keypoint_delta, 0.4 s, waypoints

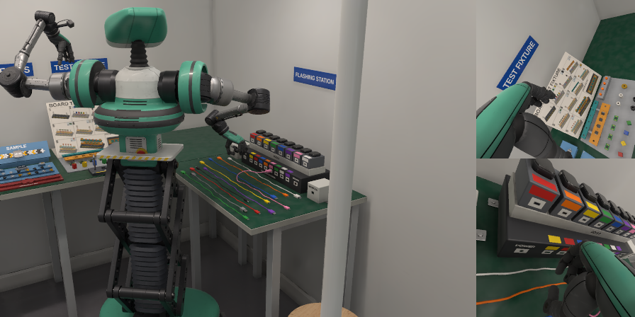R -6 699 2089, 4 100 -1, 100 -4 -8, 9, tips 17 30 106, 18 64 108, 6 43 74, -10 40 66, -22 39 60. L -784 253 2118, 0 100 0, -12 0 -99, 96, tips 15 12 123, 21 -106 124, 4 -106 125, -13 -107 122, -28 -104 102. Base. Camera 763, 0 32 95, 100 0 0

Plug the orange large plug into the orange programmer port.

R450500583492499489496500518t500500500i500500500m500500500r500500501l500500500 L500500500 B500500500
